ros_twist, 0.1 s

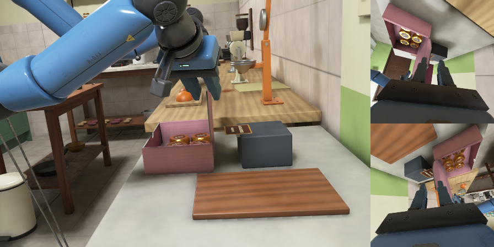R 595 -196 193, 30 64 -71, -90 44 1, 29. L 647 168 192, 11 -70 -71, 99 16 -1, 29. Base. Camera 527 -825 293, 3 97 -25, 99 -6 -9

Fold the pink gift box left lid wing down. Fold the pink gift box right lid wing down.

right_twist: {linear: {x: 0.000, y: 0.000, z: 0.000}, angular: {x: 0.00, y: 0.00, z: 0.00}}
right_gripper: {position: 0.029}
left_twist: {linear: {x: 0.000, y: 0.000, z: 0.000}, angular: {x: 0.00, y: 0.00, z: 0.00}}
left_gripper: {position: 0.029}
cmd_vel: {linear: {x: 0.000, y: 0.000}, angular: {z: 0.00}}
